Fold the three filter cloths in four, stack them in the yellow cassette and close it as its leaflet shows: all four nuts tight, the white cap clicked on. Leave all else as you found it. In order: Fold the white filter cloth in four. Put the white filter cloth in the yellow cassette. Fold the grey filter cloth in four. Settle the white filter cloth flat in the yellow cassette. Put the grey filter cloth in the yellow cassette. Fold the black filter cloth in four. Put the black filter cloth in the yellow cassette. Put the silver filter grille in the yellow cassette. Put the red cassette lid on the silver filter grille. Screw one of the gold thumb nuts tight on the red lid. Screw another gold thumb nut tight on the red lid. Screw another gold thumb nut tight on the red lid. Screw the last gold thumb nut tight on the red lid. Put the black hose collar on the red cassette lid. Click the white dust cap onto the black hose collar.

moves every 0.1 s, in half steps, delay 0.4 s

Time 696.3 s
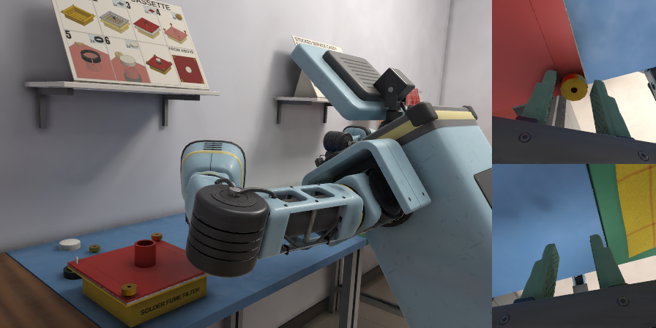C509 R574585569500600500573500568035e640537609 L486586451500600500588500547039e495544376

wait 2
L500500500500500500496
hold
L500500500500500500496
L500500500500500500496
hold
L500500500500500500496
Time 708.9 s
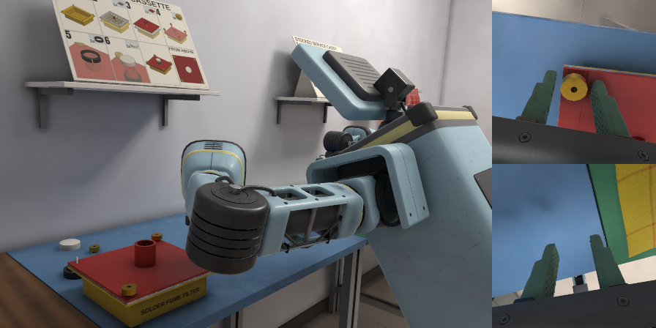C509 R574585569500600500573500568035e640537609 L486587452500600500439500421039e495543376

L500500500499400501500
L499500501500400500500
L500500500501398501500
L500500500501400501500
L500500500500400500500
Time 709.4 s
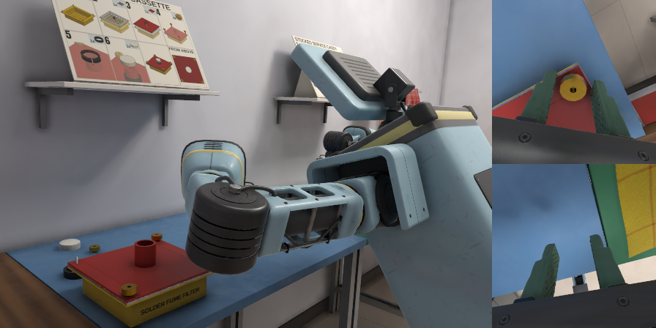C509 R574585569500600500573500568035e640537609 L486587452500600499527499404039e495542376

L500500500500400500500
L500500500500398500500
L500500500500400500500
L500500500500398500500
L500500500500400500500
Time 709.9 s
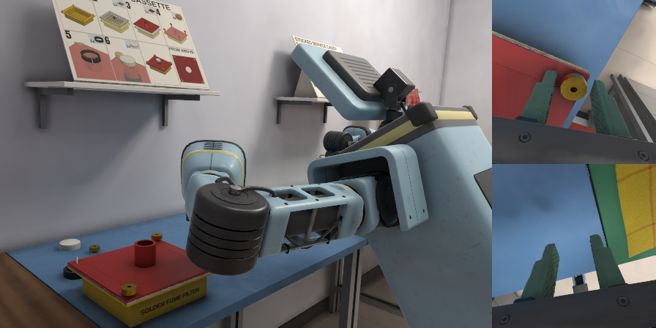C509 R574585569500600500573500568035e640537609 L486587452500600500594500465039e495543376

L499500499500418500500
L499500499500456500500
L500500500
hold
hold
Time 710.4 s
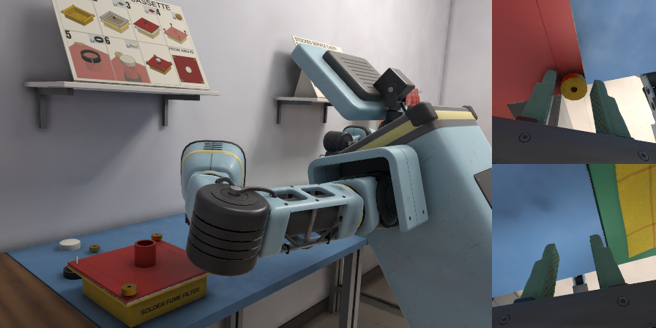C509 R574585569500600500573500568035e640537609 L486587452501600500587499550039e495543376

hold
L500500500500500500496
hold
L501500501500500500496
hold
L500500500500500500496
hold
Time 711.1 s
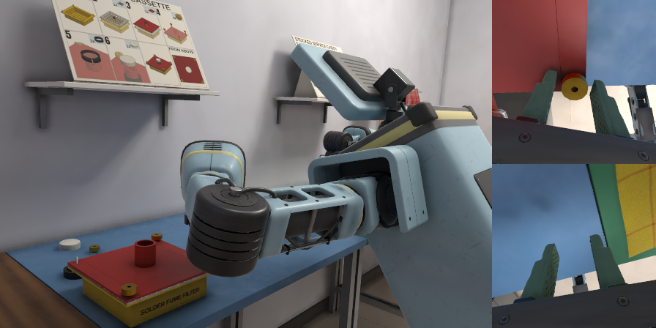C509 R574585569500600500573500568035e640537609 L486587452501600500584499555035e495543376

L500500500500500500496
hold
L500500500500500500496
hold
hold
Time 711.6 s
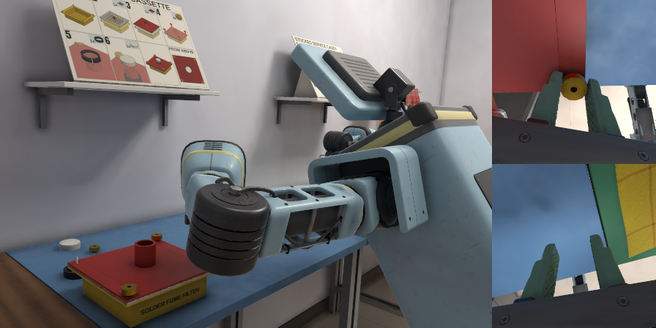C509 R574585569500600500573500568035e640537609 L486587452501600500584499555025e495543376

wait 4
L500500500500516500500
L500500500500546500500
L500500500500570500500
L500500500500580500500
L501500499500580500500
L501500499500580500500
L501500499499580499500
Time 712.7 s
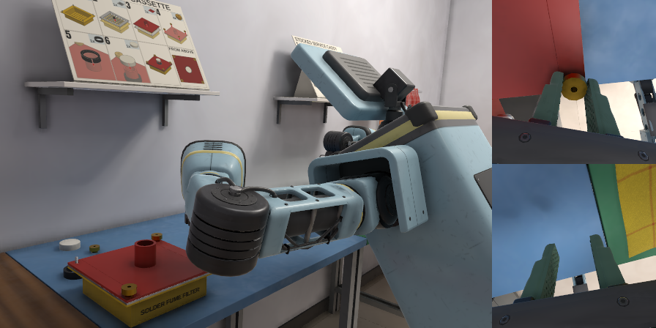C509 R574585569500600500573500568035e640537609 L486587452501600500594499535025e495543376

L500500500499580499500
L500500500500582500500
L500500500500580500500
L500500500499580499500
L500500500500582500500
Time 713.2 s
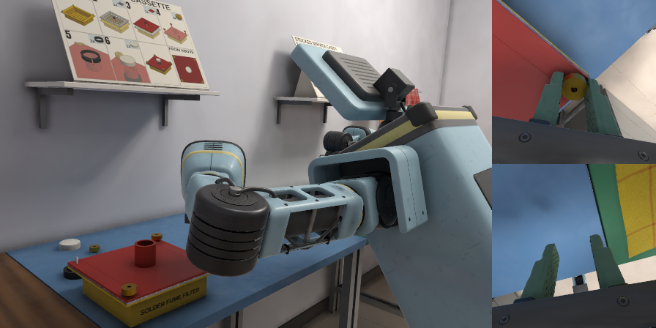C509 R574585569500600500573500568035e640537609 L486587452501600500593499462025e495543376

L500500500500580500500
L500500500499580499500
L500500500499580499500
L500500500500582500500
L501500499500582500500
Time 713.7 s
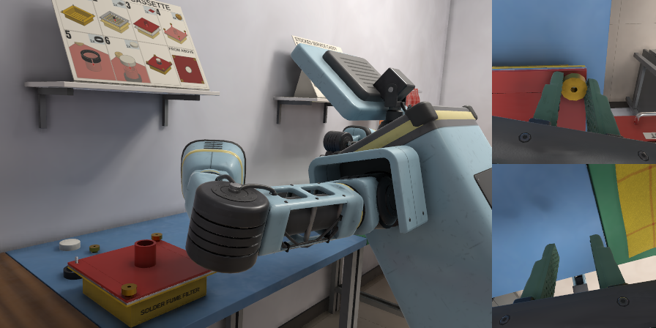C509 R574585569500600500573500568035e640537609 L486587452500600500542500409025e495542376

L501500499500582500500
L500500500500580500500
L500500500499580499500
L500500500499580499500
L501500499500566500500
